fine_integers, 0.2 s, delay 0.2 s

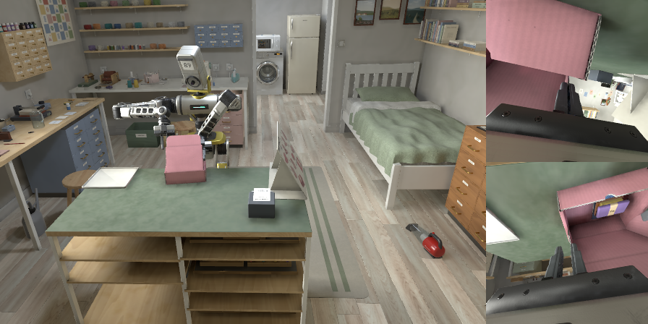R 451 -166 985, 63 6 -77, -9 100 0, 16. L 475 41 918, 94 8 -33, -9 100 0, 2. Base. Camera 2218 257 1704, -91 0 -42, 2 100 -3
45115,-16599,98498,-1165,24520,393,1571,47467,4088,91753,-844,19031,596,195,0,0,0

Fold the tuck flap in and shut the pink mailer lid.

45000,-18722,102613,-4358,24766,-88,1871,47442,4080,91715,-864,19007,581,0,13,7,3
